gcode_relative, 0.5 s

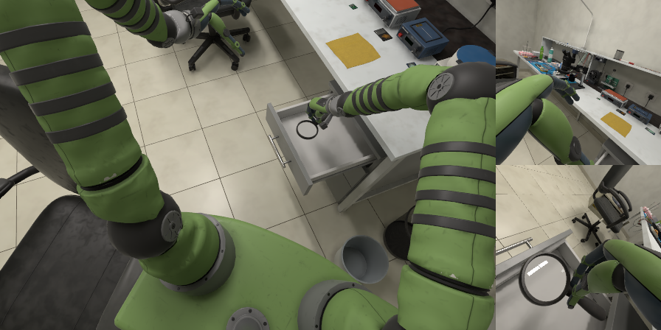R 702 33 656, 19 -14 -97, 46 88 -4, 12, tips 14 28 146, 23 55 143, 5 54 144. L 652 327 989, 42 -68 -60, -90 -35 -24, 118, tips 15 27 141, 23 -110 144, 6 -110 144. Camera 30 28 1512, 40 18 -90, 41 -91 0

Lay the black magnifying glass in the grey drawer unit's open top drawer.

T1 G91 G1 X17.0 Y-17.1 Z-94.6 A0.0 B0.0 C0.0 S0.0
T2 G91 G1 X0.0 Y0.1 Z0.0
